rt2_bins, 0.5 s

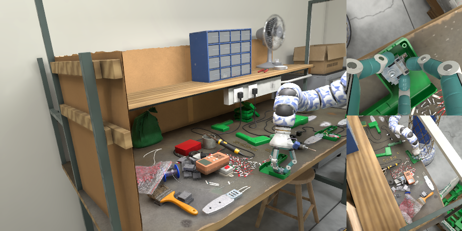R 558 119 28, 13 29 -95, 98 -17 8, 24, tips 0 -24 147, 10 6 142, -20 12 146. Camera 796 1071 555, 19 -94 -27, -98 -17 -9

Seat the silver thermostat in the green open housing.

0 115 133 128 128 127 151 240 127 125 129 128 128 128 125 133 130
